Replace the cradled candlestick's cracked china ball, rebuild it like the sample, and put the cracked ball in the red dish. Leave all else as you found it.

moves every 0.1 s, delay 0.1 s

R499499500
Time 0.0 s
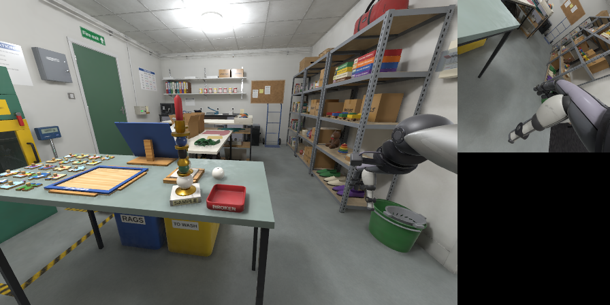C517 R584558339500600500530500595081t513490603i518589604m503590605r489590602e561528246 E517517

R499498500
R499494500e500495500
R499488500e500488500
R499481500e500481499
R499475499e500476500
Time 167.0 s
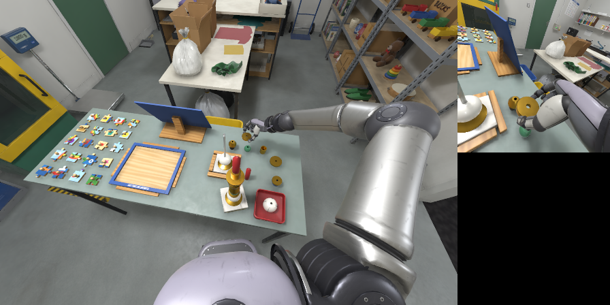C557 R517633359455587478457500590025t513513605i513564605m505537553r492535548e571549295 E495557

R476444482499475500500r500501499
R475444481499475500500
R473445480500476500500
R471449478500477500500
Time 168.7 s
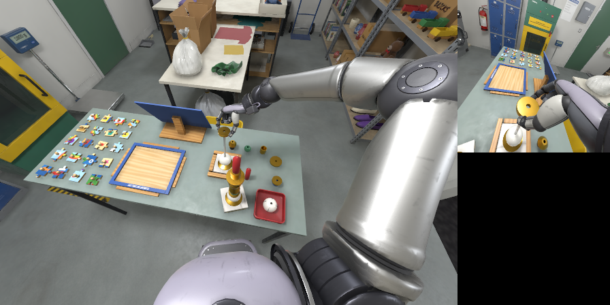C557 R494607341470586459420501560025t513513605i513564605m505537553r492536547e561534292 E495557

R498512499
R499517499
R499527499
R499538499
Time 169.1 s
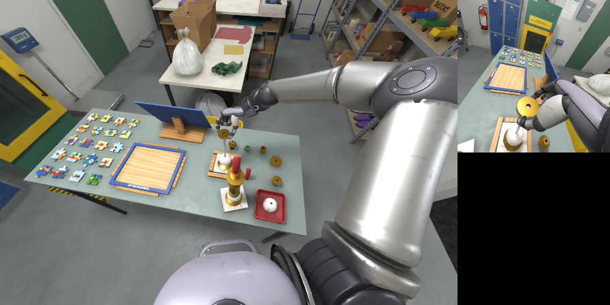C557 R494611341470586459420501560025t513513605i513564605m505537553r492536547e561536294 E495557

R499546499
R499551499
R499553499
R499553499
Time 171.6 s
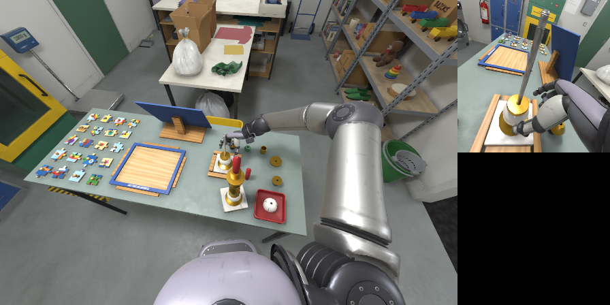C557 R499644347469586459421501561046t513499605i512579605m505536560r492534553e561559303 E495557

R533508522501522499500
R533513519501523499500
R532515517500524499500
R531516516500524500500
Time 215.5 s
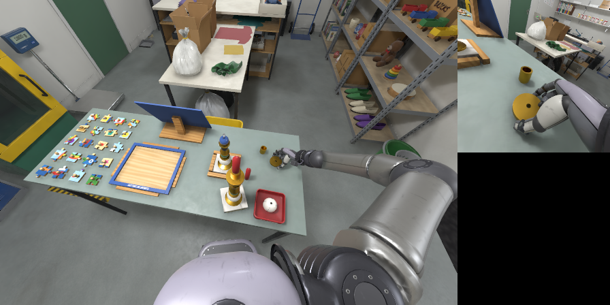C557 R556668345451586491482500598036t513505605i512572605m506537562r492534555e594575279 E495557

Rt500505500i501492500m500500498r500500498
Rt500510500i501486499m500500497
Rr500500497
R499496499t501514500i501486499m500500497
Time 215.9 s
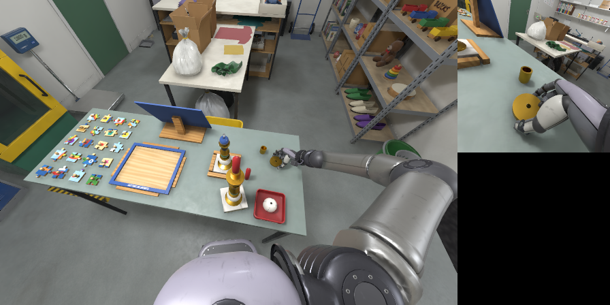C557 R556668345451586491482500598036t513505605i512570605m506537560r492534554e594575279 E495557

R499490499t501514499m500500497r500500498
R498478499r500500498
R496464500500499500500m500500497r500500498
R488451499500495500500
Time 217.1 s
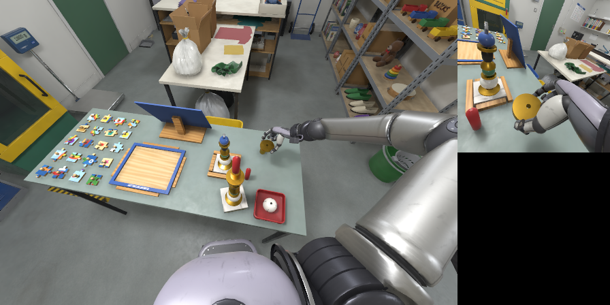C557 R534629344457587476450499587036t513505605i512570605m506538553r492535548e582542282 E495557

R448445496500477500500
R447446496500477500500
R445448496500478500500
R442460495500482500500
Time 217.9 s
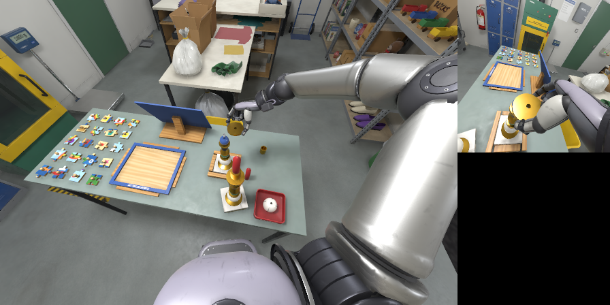C557 R500604341470587461421500561036t513505605i512570605m506538553r492536547e561531289 E495557

R484503498
hold
hold
hold
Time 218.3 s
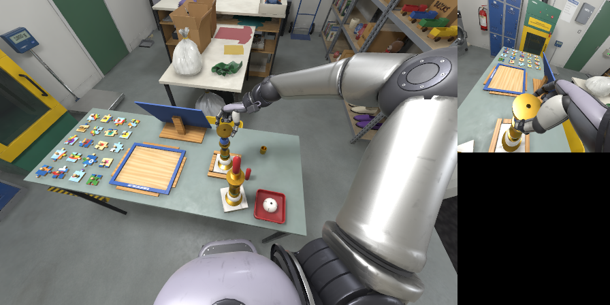C557 R494605341470587461420500560036t513505605i512570605m506538553r492536547e559531291 E495557

hold
hold
R499499498
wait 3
R499500499500500501500
R498501500
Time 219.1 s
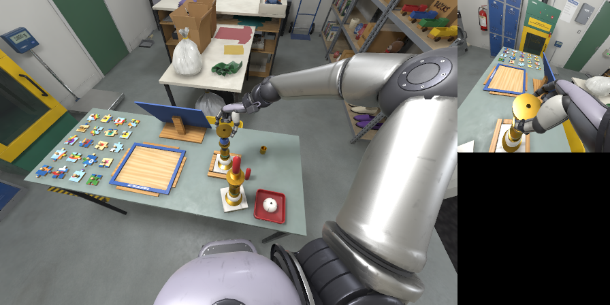C557 R494605341470587461420500560036t513505605i512570605m506538553r492536547e560531291 E495557

R498504500
R498508500
R499512499
R499515499
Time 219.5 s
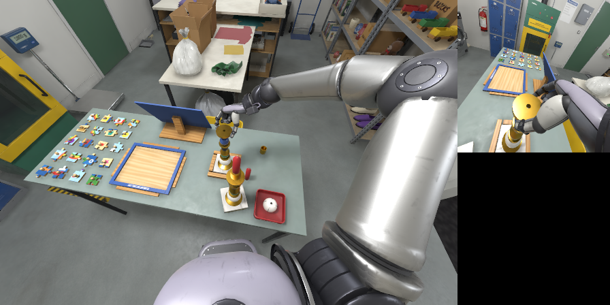C557 R494607341469586460420499560036t513505605i512570605m506538553r492536547e560533292 E495557

R499516499
R499515499
R499510499
hold
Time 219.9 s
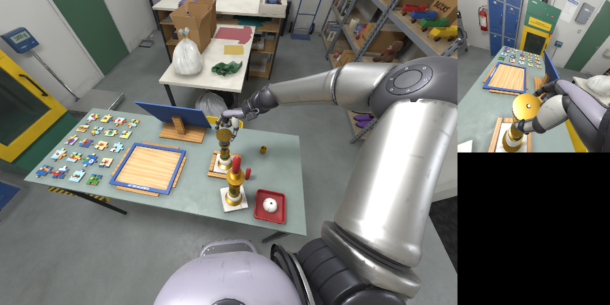C557 R494612341469586460420499560036t513505605i512570605m506538553r492536547e560536293 E495557

hold
hold
hold
R499499499499499500500t500507500i501493500
R499499499499498500500t500499500i500499500
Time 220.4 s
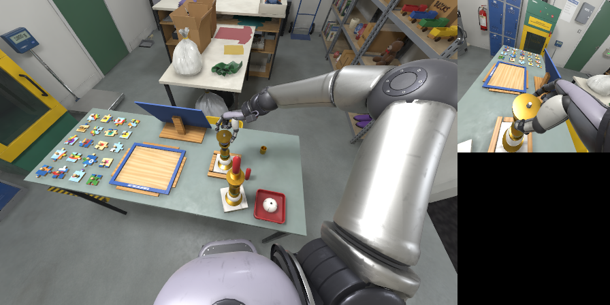C557 R494613341469586461420499560036t513505605i512570605m506538553r492536547e560536294 E495557

R499499499500497500500t500498500i500501500
R499499499500497500500t500497500i500503500
R499499499500497500500t500497500i500504500
R499499500500497500500t500493500i500509500m500499502r500499502
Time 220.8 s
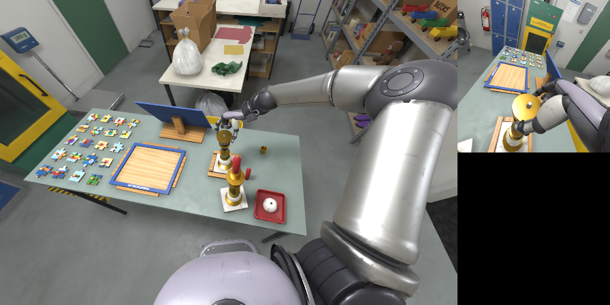C557 R494613341470586459419499558040t513503604i512572605m506538553r492536547e560537294 E495557

R503496504t500496500m500500505r500499504
R508493510500501499500m500500505r500498505
R516490519501503499500m500500505r500499505e497497499
R524490526501505497500m500500504r500499504e498499500
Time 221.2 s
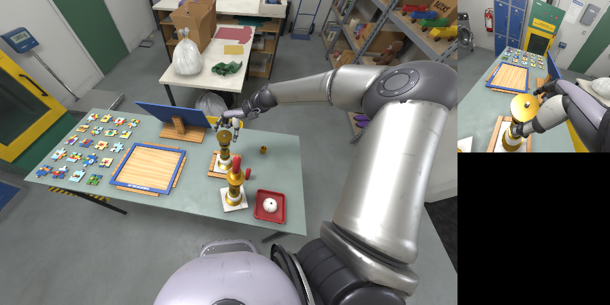C557 R496612343471586459418499557048t513498604i512581605m506537558r492534551e559537294 E495557

R531502525503506494500m500499504r500500503e500501500
R536517520505506490500r500500502e502503501
R538531514506507487500e502504502
R540538511507507485500e501504503
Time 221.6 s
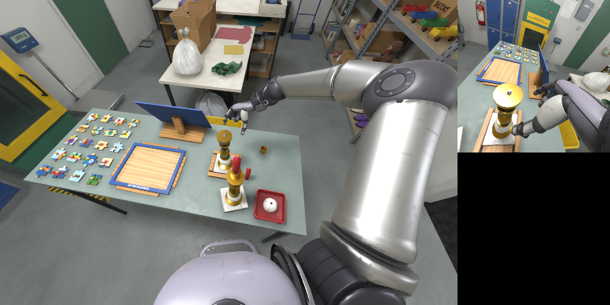C557 R506614351474589464422503562048t513498604i512581605m506536562r492534555e560537295 E495557

R540542509506507483500
R541544509506507482500
R541545509506507482500
R541545509505508482500
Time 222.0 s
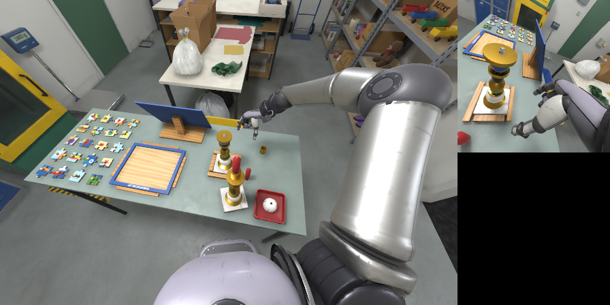C557 R519628354488595471428512569048t513498604i512581605m506536562r492534555e559539296 E495557

R540545510505509482500
R540545510504509482500
R537546509503508483500
R533546508503508484500
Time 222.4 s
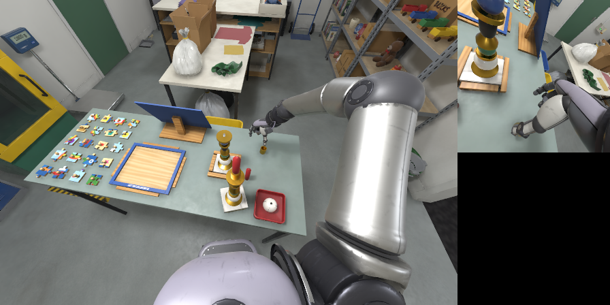C557 R533643358504597476438522576048t513498604i512581605m506536562r492534555e555545300 E495557

R524540505502506488500
R514531503
R506519500
hold
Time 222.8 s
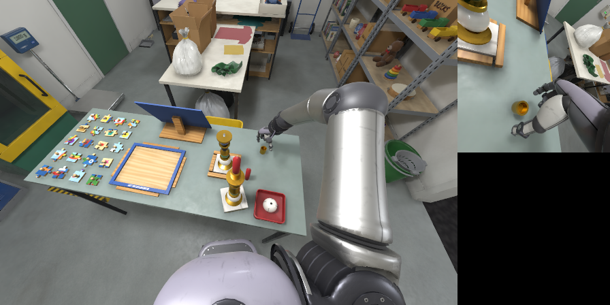C557 R541655360514596477446528580048t513498604i512581605m506536562r492534555e553552304 E495557

hold
hold
hold
R499513500t500509500i500492500
R498525501t500512500i500489500
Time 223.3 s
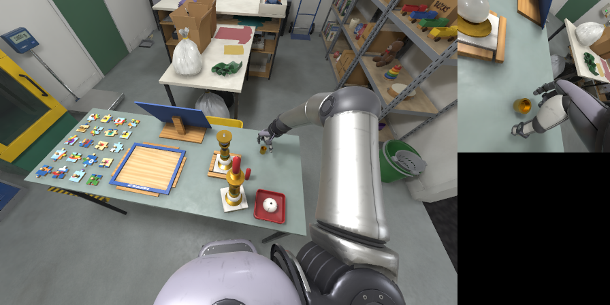C557 R541657360515596477446528580048t513498604i512581605m506536562r492534555e553553304 E495557

R498525500t500512500i500489500
R499515500t500510500i500489500
Rt500509500i500488500
Rt500509500i500488500
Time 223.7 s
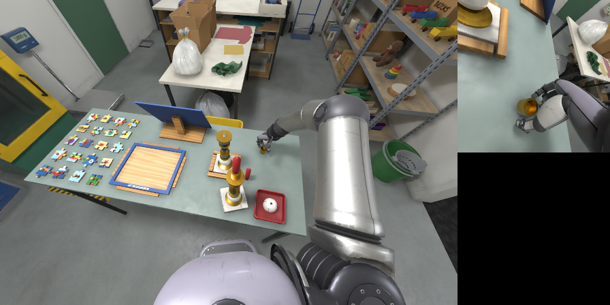C557 R541664360515596477446528580027t513512605i512567606m506536562r492534555e553558305 E495557

Rt500508500i501488500
Rt500510500i500499500
Rt500501500i501495499
Rt500506498i501490497m500500498r500500499
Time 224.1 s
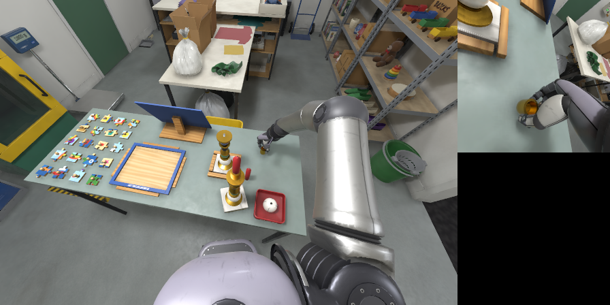C557 R541664360515596477446528580017t512518605i512560606m506536562r492534555e553558305 E495557

Rt501510497i502484496m500500497r500500497
R499498499t501513497i502485496
R499493499t501516496i502485496m500500497
R499485499m500500497r500500498
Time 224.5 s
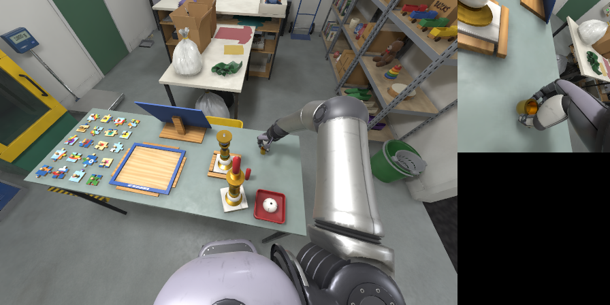C557 R541664360515596477446528580016t512517604i513556605m506536559r492534553e553558305 E495557

R497471499500495500500t502515497r500500498
R494458497501488500500m500500497r500500498
R488448494501473500500
R481444490501457501500t501514497m500500497r500500498
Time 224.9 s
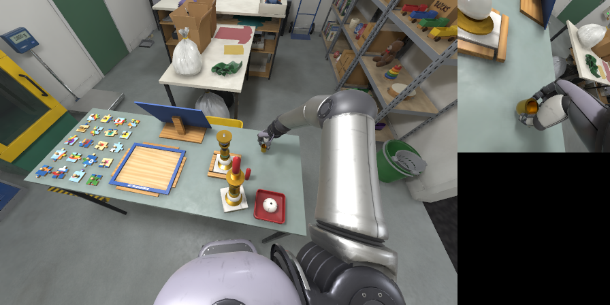C557 R540655360516596478441527576016t513518604i512557605m506536556r492534551e554550303 E495557

R477448488501445501500
R476455487501438501500e509488492
R475460487500436502500m500501499r500501498
R475463487500435502500
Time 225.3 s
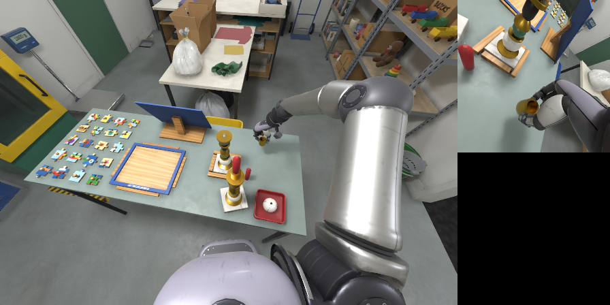C557 R534639357524597492408526531016t513518604i512557605m506536554r492534549e558544299 E495557

R475464486499434502500
R476465486499434502500
R476465486499434502500r500501499
R477465487499435502500
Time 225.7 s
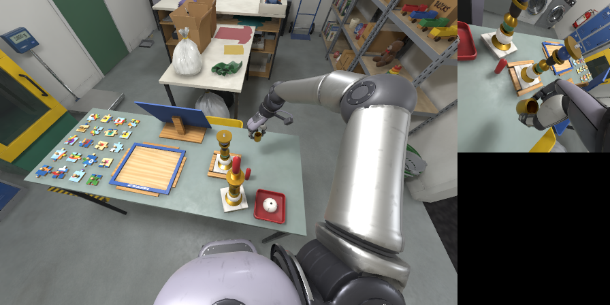C557 R526628353522597509411524462016t513518604i512557605m506537553r492535547e555544300 E495557

R477465487498435501500
R477465488498435501500
R477465488498435500500
R477465489498435500500
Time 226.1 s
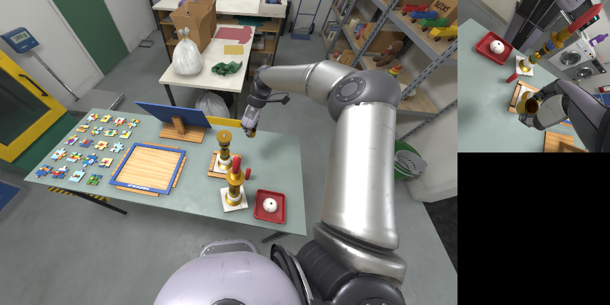C557 R519617350509598520458522412016t513518604i512557605m506537553r492536546e548542301 E495557

R477465489497435500500
R477466489497436499500
R478471490498444499500
R479476490498452499500e493498499
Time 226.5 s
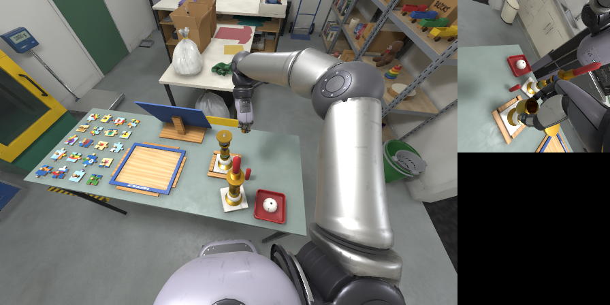C557 R511607347495598519527519406016t513518604i512557605m506537553r492536546e540538300 E495557

R481480491498458499500e511517508
R477485490499464499500e515531514
R469490488500470500500e507534515
R466496487501478500500e496529512
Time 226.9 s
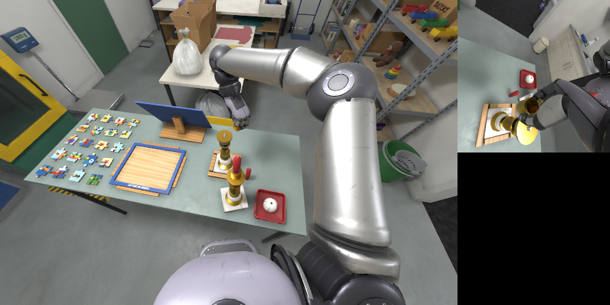C557 R504601344488599512567517428016t513518604i512557605m506537553r492536546e543545303 E495557

R468501487
R477503490
R487502493500498500500
hold
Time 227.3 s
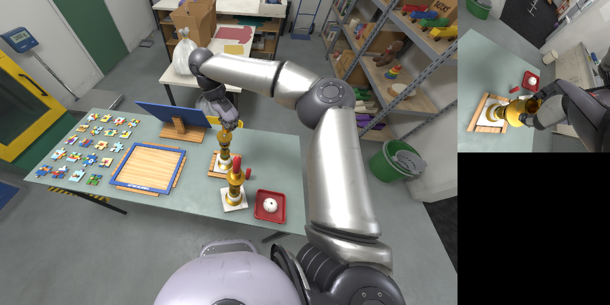C557 R495601340487598511577517438016t513518604i512557605m506537553r492536546e540549305 E495557

hold
hold
hold
R499499499500499500500
R500500499500498500500
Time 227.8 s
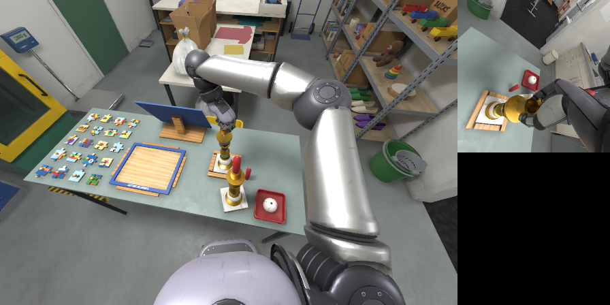C557 R494601340486598511577517439016t513518604i512557605m506537553r492536546e539549305 E495557

R500500499500497500500
R500500498500497499500
R500500498501497499500e501503502
R499500498501497499500e502506502
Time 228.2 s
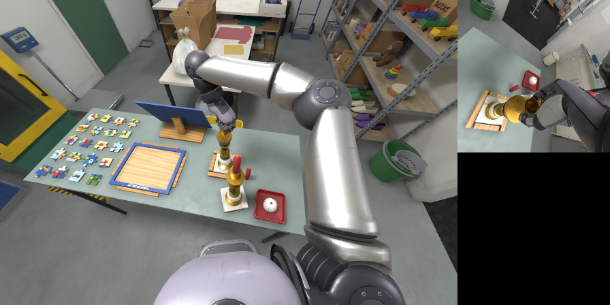C557 R494602340486599510579517441016t513518604i512557605m506537553r492536546e539550305 E495557

R499503498
R499505499
R500507499500499500500
R500507499
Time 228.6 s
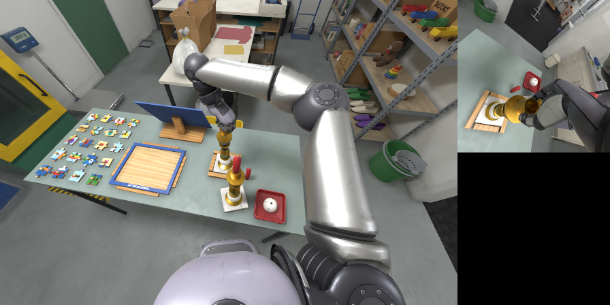C557 R494603340487599511580517443016t513518604i512557605m506537553r492536546e540552306 E495557

R500505499
hold
hold
R499500498500508500500
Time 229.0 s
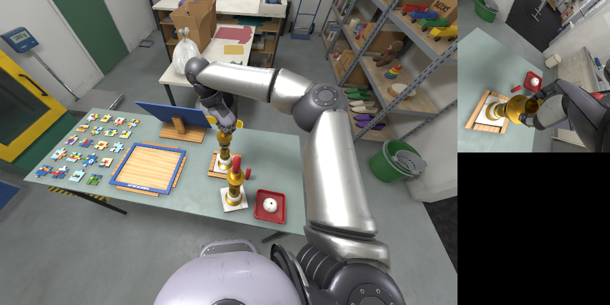C557 R495605340487599511581517443016t513518604i512557605m506537553r492536546e540552306 E495557

R499500498500518501500e498495499
R498500498501535502500
R497500497502551502500
R497500497503564502500
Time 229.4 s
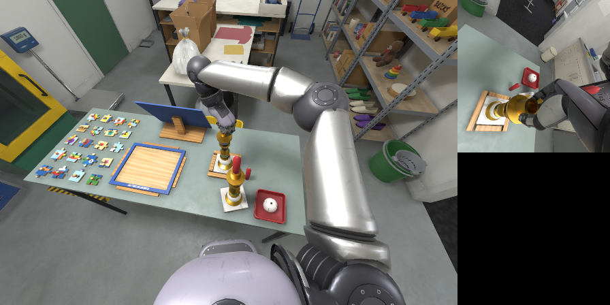C557 R494605340488598514565518427016t513518604i512557605m506537553r492536546e540551305 E495557

R496500498504572502500
R496500498504575501500e525499497
R495500499504577500500
R495500500503577499500
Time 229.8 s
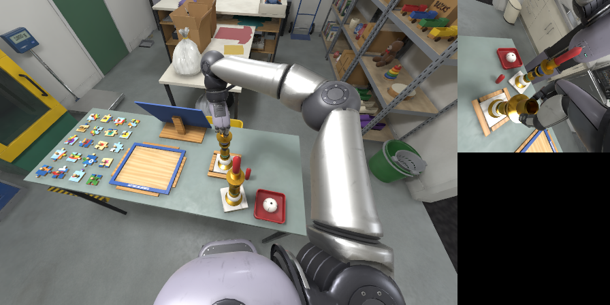C557 R494605340502597523496523403017t512518604i512556605m506537553r492536546e547550305 E495557

R495500501503577499500
R496500502503577499500e528484487
R497500503502578499500e525481485
R498500503501578499500
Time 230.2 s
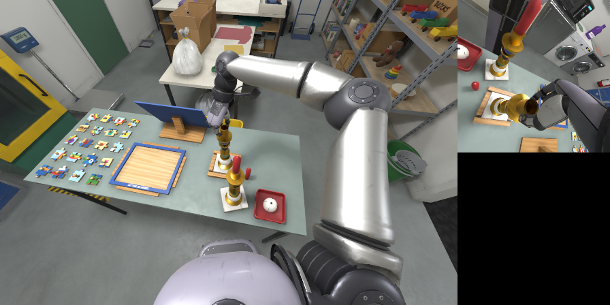C557 R493605340521596517425527440017t512517605i512556605m506537553r492536546e556545301 E495557

R498500504500579500500
R500500504500579500500
R501500504500579500500e492458476
R501500503501579500500e478454473
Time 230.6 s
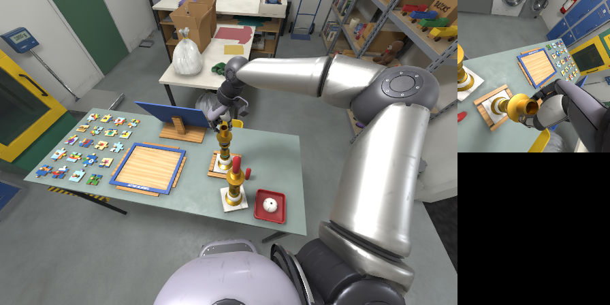C557 R493605341527596494406528518017t512517605i512556605m506537553r492536546e557535294 E495557

R502500502501579500500
R503500502500579500500
R504500501500579499500e440460469
R505500500500579499500e434469470
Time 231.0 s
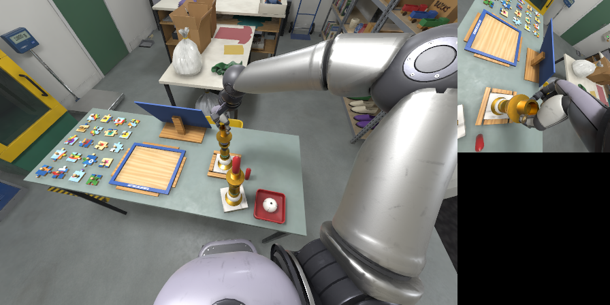C557 R493605341513596475453528584017t511517604i512556605m506537553r492536546e544520285 E495557

R505500499500579499500e432480473
R505500497500580499500e432490476
R504500496500580499500e438499482
R503500495500579499500e454506493
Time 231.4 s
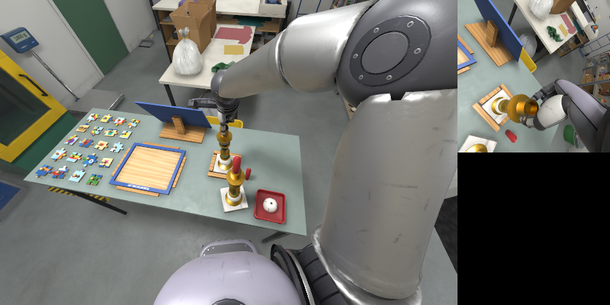C557 R495605341489596474533528590017t512517605i512556605m506537553r492536546e524515277 E495557

R502500495500579499500e472512506
R501500494499579499500e486515515
R500500494499579499500e489517518
R499500494499579499500e487518517
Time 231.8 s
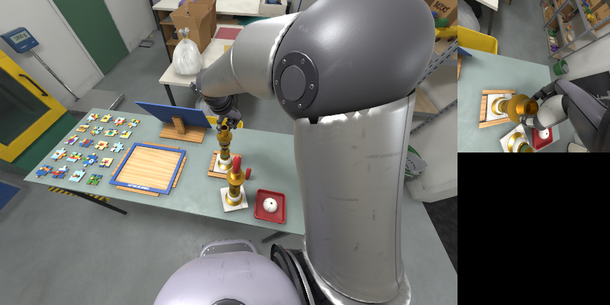C557 R495605341473596491590528532017t512517605i512556605m506537553r492536546e517519280 E495557

R498500494499579500500e486518514
R497500494500576500500e487517513
R496500495500572500500t503515496i502486496e491515512
R496500496500558500500
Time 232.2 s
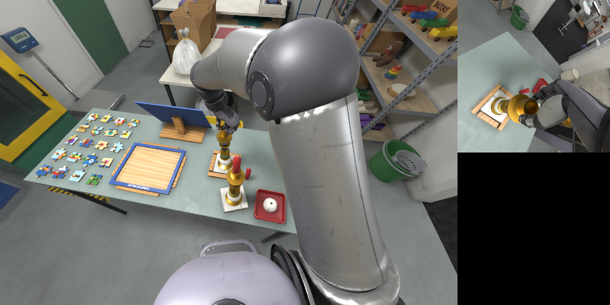C557 R495605340476596514584528453017t512517605i512556605m506537553r492536546e512524284 E495557

R496500497500543500500
R497500498500525501500
hold
hold
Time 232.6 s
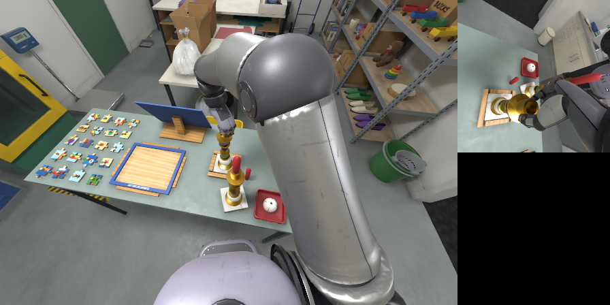C557 R494605339485596523554527420017t513517604i512556605m506537553r492536546e512526285 E495557

hold
hold
R499500500500492500500t501512498i502490498
R500500500500482500500t500504499i500497499
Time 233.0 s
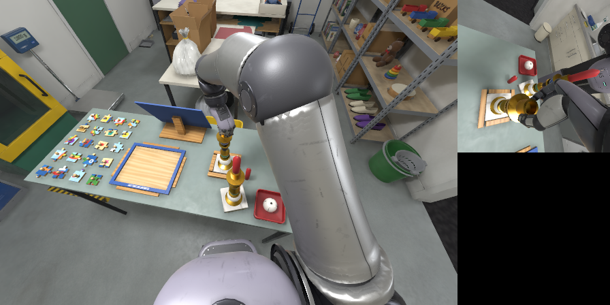C557 R494605339485596523553527420017t514517604i512556605m506537553r492536546e512526285 E495557

R500500501501465500500t500499500i500501500
R501500502501448500500t499498500i500502500
R501500502500435500500t499496500i500503500e510487490
R501499503500427500500t499495500i500503500e523485494
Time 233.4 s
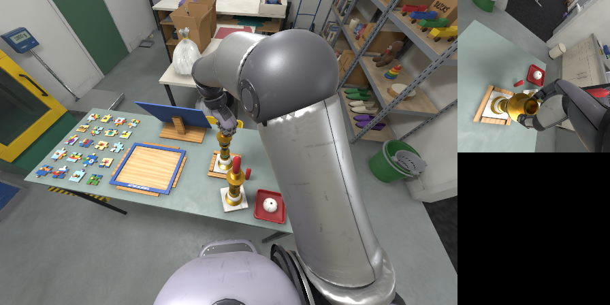C557 R495606340476596513584528454021t514515604i512560605m506537553r492536546e512524283 E495557

R500499503500423500500t499497500i500507500m500499504r500499504
R499498503500422500500t499499500m500500505r500498506e532484495
R499499502501421500500t499501500m499500506r500498507
R498498502501421500500i501501500m499500505e539489498
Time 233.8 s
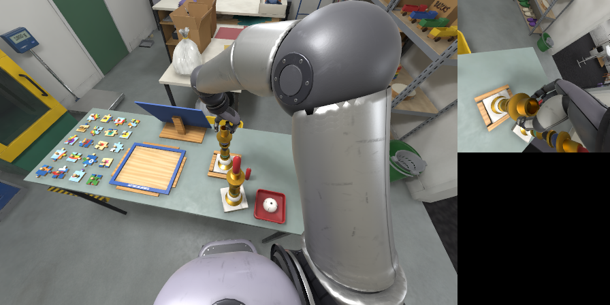C557 R495605340474596490590528533027t513512604i512566605m506537558r492534552e522519282 E495557

R497499502500421500500t500501500m500500504r500500503
R496499501500422500500m500500503r500500502
R496499501500422500500
R496499500501422500500
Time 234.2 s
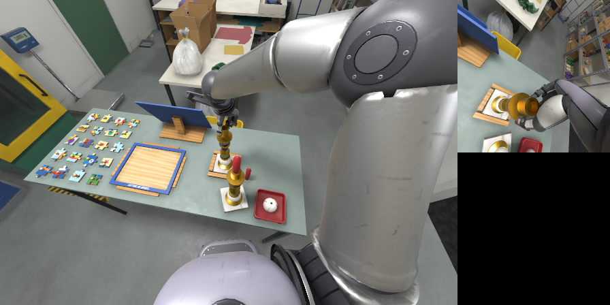C557 R494605340490596473533529590026t513513604i513566605m505537562r492534555e535518283 E495557

R496499500501421500500
R497500499501421500500
R497500499501422500500e554542525
R498500499501422500500
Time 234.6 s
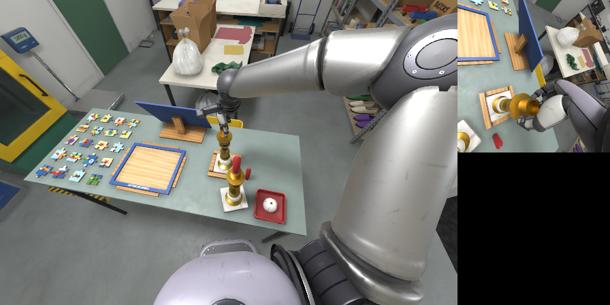C557 R493605340514596475453528583026t513513604i513566605m505537562r492534555e553526289 E495557

R498499499501422501500
R499499498500421501500
R499499497500421500500
R499499496500421500500e497538521
